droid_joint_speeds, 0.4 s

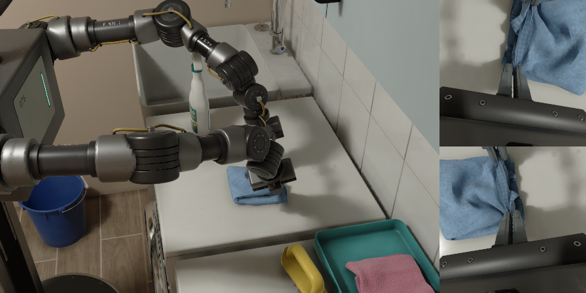R joints 94 4 -120 52 -35 27 -123, 716 -6 44, 19 49 -85, 96 9 26, 4. L joints 98 8 -118 62 -54 11 64, 705 101 44, 27 -15 -95, -96 -9 -26, 5. Torso joints 699. Base. Camera 613 -1078 995, -3 80 -61, 100 2 -3

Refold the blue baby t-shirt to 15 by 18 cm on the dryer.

[0.01, -0.03, -0.01, -0.06, -0.01, 0.05, 0.00, 0.73, 0.01, -0.01, 0.00, -0.04, -0.01, 0.03, -0.02, 0.77, 0.000, 0.000, 0.000, 0.000]
